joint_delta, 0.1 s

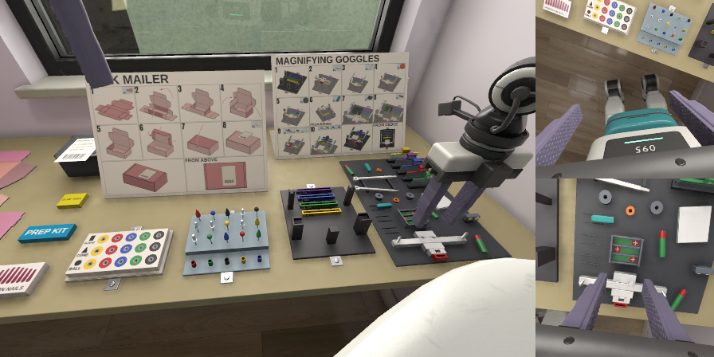R joints 74 120 -69 128 -80 91 -141, 215 -490 56, 0 -1 -100, -49 -87 1, 52. L joints 156 11 -105 76 -27 106 -114, 304 27 386, 0 0 -100, 0 -100 0, 128. Torso joints 222. Base. Head -33 40. Camera 141 -47 417, 64 -42 -64, -55 -84 0

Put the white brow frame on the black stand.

R499500496500497495501500 B500500500 E500500
